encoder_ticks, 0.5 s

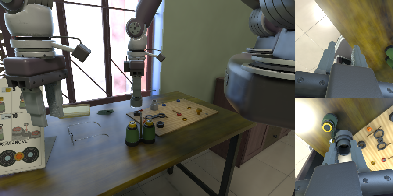R joints -21 47 3 102 -1 28 -12, 452 -41 193, 0 -1 -100, 56 -83 1, 28. L joints 14 32 23 90 0 35 0, 466 293 226, 0 0 -100, 25 -97 0, 36. Torso joints 783. Base. Camera 133 481 382, 44 -84 -33, -88 -47 3
1809,2580,2084,3210,2034,2366,1911,28,2213,2411,2313,3072,2052,2445,2048,36,783,0,0,2048

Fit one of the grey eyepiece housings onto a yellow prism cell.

1735,2653,2100,3150,2044,2338,1976,19,2212,2411,2313,3072,2052,2444,2048,36,783,0,0,2048
